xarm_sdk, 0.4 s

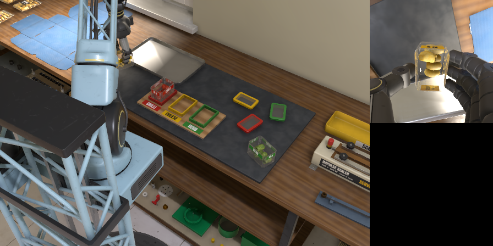R 642 401 109, 0 0 -100, 48 88 0, 52, tips 0 -39 176, 30 37 178, 0 37 178, -30 36 178. Base. Camera -445 -563 1119, 61 37 -70, 52 -86 0
arm.set_servo_cartesian([642.5, 400.6, 109.5, 180.0, 0.0, 151.3])
arm.set_gripper_position(290)
arm.move_thumb(0.0, -38.7, 175.7)
arm.move_index(30.3, 36.6, 177.9)
arm.move_middle(0.0, 36.6, 177.9)
arm.move_ring(-30.3, 36.4, 178.0)
base.move(0.0, 0.0, 0.0)

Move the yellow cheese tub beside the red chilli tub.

arm.set_servo_cartesian([630.0, 337.6, 163.7, 180.3, 0.1, 156.4])
arm.set_gripper_position(208)
arm.move_thumb(0.0, -31.0, 174.2)
arm.move_index(30.3, 31.9, 177.0)
arm.move_middle(0.0, 32.7, 177.2)
arm.move_ring(-30.3, 31.6, 177.1)
base.move(0.1, 0.0, 0.0)
